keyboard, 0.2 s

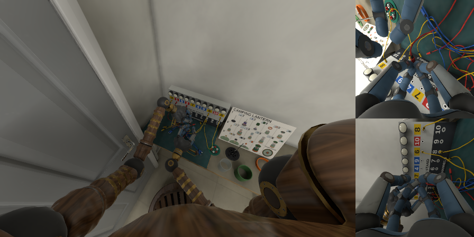R 92 746 438, 46 -1 89, -62 71 33, 35, tips 0 -28 179, 27 0 179, 0 27 179, -28 0 179. L 93 780 544, 66 75 6, -67 62 -39, 0, tips 0 8 179, 12 -6 180, -1 -6 177, -12 2 177. Base. Head -10 54. Camera 946, 0 81 58, 100 0 0

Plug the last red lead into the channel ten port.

R> a24 f3 w8 L> a3 r11 s1 k2 l4
